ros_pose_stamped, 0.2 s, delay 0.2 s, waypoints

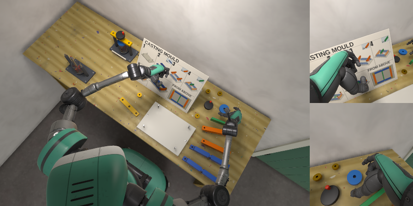R 691 -296 68, 34 47 -82, 80 -60 -1, 58, tips 15 -3 124, 15 97 126, 6 43 74, -10 41 66, -22 39 60. L 582 88 232, 2 -45 -89, -100 5 -5, 19, tips 17 -23 106, 17 -70 108, 6 -43 74, -10 -40 66, -21 -39 59. Base. Camera 146 -138 1282, 27 18 -95, 55 -83 0
right_pose: {position: {x: 0.6911, y: -0.2960, z: 0.0684}, orientation: {x: -0.853, y: -0.427, z: -0.267, w: 0.139}}
right_gripper: {position: 0.0579}
right_thumb: {thumb_x: 0.0152, thumb_y: -0.0030, thumb_z: 0.1245}
right_index: {index_x: 0.0151, index_y: 0.0966, index_z: 0.1255}
right_middle: {middle_x: 0.0063, middle_y: 0.0433, middle_z: 0.0743}
right_ring: {ring_x: -0.0100, ring_y: 0.0405, ring_z: 0.0661}
right_little: {little_x: -0.0215, little_y: 0.0389, little_z: 0.0598}
left_pose: {position: {x: 0.5819, y: 0.0878, z: 0.2321}, orientation: {x: 0.669, y: -0.707, z: 0.174, w: 0.149}}
left_gripper: {position: 0.0186}
left_thumb: {thumb_x: 0.0169, thumb_y: -0.0231, thumb_z: 0.1064}
left_index: {index_x: 0.0169, index_y: -0.0702, index_z: 0.1078}
left_middle: {middle_x: 0.0064, middle_y: -0.0434, middle_z: 0.0742}
left_ring: {ring_x: -0.0098, ring_y: -0.0403, ring_z: 0.0662}
left_little: {little_x: -0.0214, little_y: -0.0393, little_z: 0.0594}
base: {forward: 0.0000, left: 0.0000, turn_left: 0.000}

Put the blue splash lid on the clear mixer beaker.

right_pose: {position: {x: 0.6980, y: -0.2990, z: 0.0608}, orientation: {x: -0.854, y: -0.425, z: -0.269, w: 0.135}}
right_gripper: {position: 0.0578}
right_thumb: {thumb_x: 0.0153, thumb_y: -0.0030, thumb_z: 0.1245}
right_middle: {middle_x: 0.0064, middle_y: 0.0433, middle_z: 0.0737}
right_ring: {ring_x: -0.0100, ring_y: 0.0406, ring_z: 0.0662}
right_little: {little_x: -0.0216, little_y: 0.0389, little_z: 0.0595}
left_pose: {position: {x: 0.5814, y: 0.0874, z: 0.2326}, orientation: {x: 0.667, y: -0.709, z: 0.176, w: 0.148}}
left_gripper: {position: 0.0192}
left_thumb: {thumb_x: 0.0169, thumb_y: -0.0224, thumb_z: 0.1067}
left_index: {index_x: 0.0174, index_y: -0.0701, index_z: 0.1076}
left_middle: {middle_x: 0.0064, middle_y: -0.0437, middle_z: 0.0733}
left_ring: {ring_x: -0.0098, ring_y: -0.0403, ring_z: 0.0655}
left_little: {little_x: -0.0210, little_y: -0.0393, little_z: 0.0595}
base: {forward: -0.0002, left: -0.0003, turn_left: -0.001}
